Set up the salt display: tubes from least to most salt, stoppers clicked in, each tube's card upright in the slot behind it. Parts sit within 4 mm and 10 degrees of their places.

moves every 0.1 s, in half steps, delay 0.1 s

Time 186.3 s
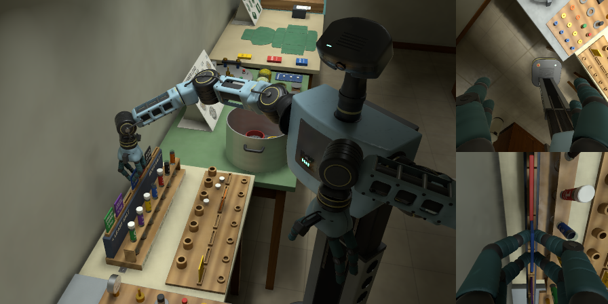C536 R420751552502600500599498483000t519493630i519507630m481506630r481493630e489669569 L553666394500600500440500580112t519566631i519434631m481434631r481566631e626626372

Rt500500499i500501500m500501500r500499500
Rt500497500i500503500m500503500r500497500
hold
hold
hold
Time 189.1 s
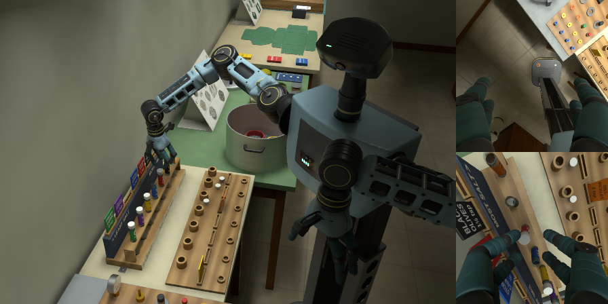C536 R450747568510599506581495442030t519477631i519523631m481523631r481477631e507650585 L553666394500600500440500580112t519566631i519434631m481434631r481566631e626626372

R605540557507546491500
R605540557507546491500
R605540559507546491500
R607540559509546491500
R607540559509546491500e519488506
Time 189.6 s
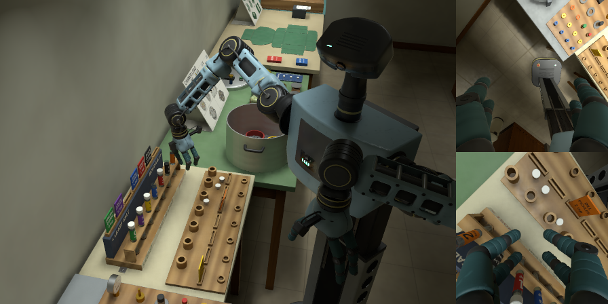C536 R472756580518598506557495418030t519477631i519523631m481523631r481477631e512644587 L553667394500600500440500580112t519566631i519434631m481434631r481566631e626626372

R607540559509546491500
R605540557509546491500
R600540554509544491500
R592540550507544493500
R579548544507536493500
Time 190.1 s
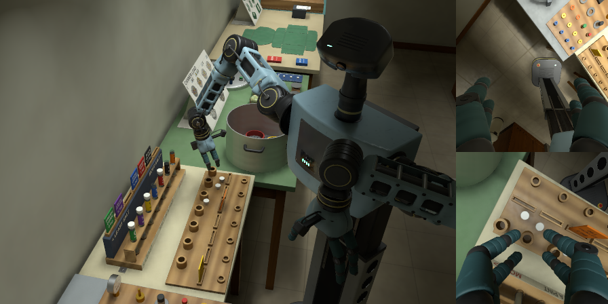C536 R494765592526596505526498404030t519477631i519523631m481523631r481477631e514644587 L553666394500600500440500580112t519566631i519434631m481434631r481566631e626626372

R564558537506528495500
R543564524
R524562514
R511544505
hold
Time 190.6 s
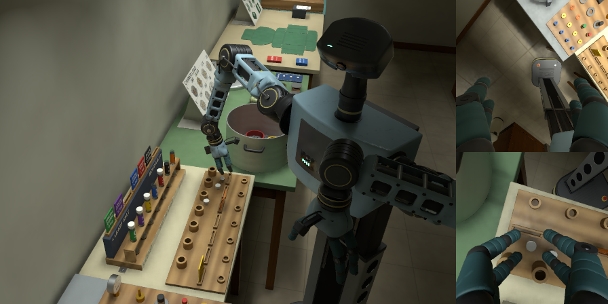C536 R504777598530596503511500401030t519477631i519523631m481523631r481477631e508653586 L553666394500600500440500580112t519566631i519434631m481434631r481566631e626626372

hold
hold
hold
R502512500
R502528502
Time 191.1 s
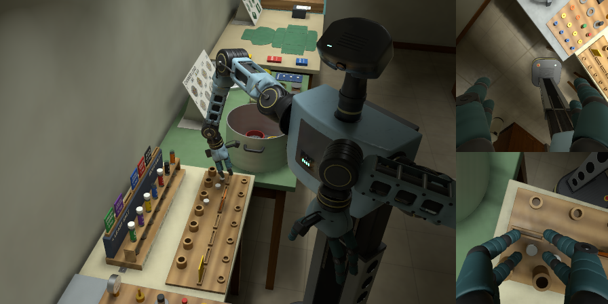C536 R504779598529596503511500401030t519477631i519523631m481523631r481477631e508653586 L553666394500600500440500580112t519566631i519434631m481434631r481566631e626626372

R500540502
R500542500
R502532500
R504522500t500505500i500494500m500495500r500505500
hold
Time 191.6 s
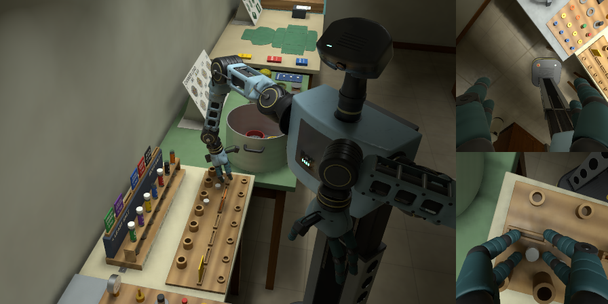C536 R504787598530595503511500401030t519477631i519523631m481523631r481477631e503661583 L553666394500600500440500580112t519566631i519434631m481434631r481566631e626626372

R504506500i500495500
Rt500503499i500494498m500494498r500506498
R502498500t499500500i500499500m500499500r500501500
R500480500t500500501m500499500
R494458501
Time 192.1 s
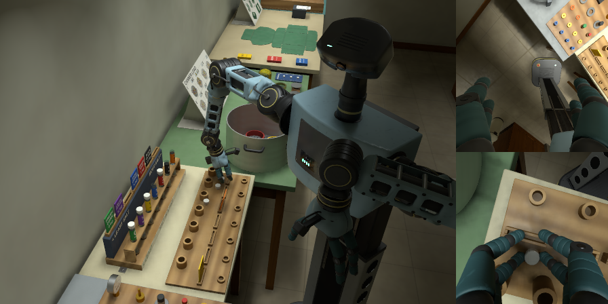C536 R504788598529596503511500401017t519482630i519516631m481518631r481482631e503661583 L553666394500600500440500580112t519566631i519434631m481434631r481566631e626626372

R474432503i500501500r500501500e526444513
R448416506e526442513
R422410506e525446509
R406410506r500502500
R400414507t500500499
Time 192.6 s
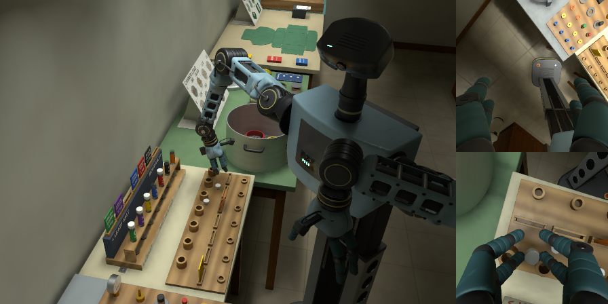C536 R497775599529596504511500401019t519482632i519518631m481519631r481481631e507652585 L554666394500600500440500580112t519566631i519434631m481434631r481566631e625626372

R396414507m500498499
R396416507
R398416507r500502499
R398416507
R398418507
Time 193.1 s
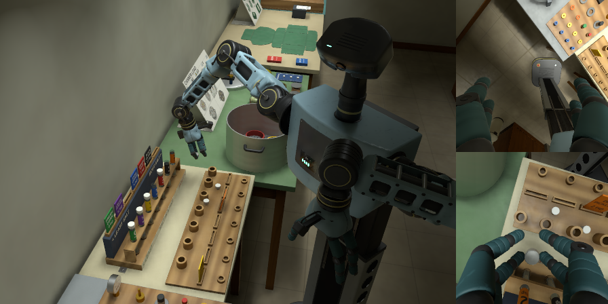C536 R473755601530595504511500401019t519482631i519518631m481518631r481482631e508648585 L553666394500600500440500580112t519566631i519434631m481434631r481566631e626626373

R398434507m500498500
R404458506
R432498503
R462526500
R488530499m500497499r500502499
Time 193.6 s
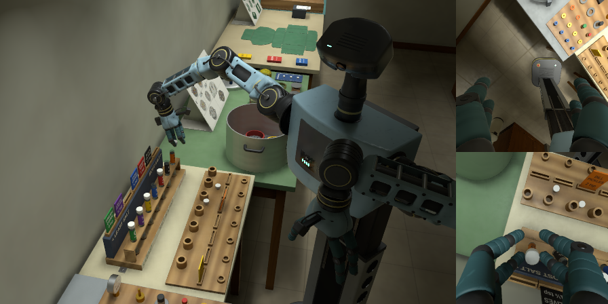C536 R454746603530595503511500401019t519482631i519518631m481518631r481482631e501657581 L553667394500600500440500580112t519566631i519434631m481434631r481566631e626626372

R500518500
hold
hold
hold
hold
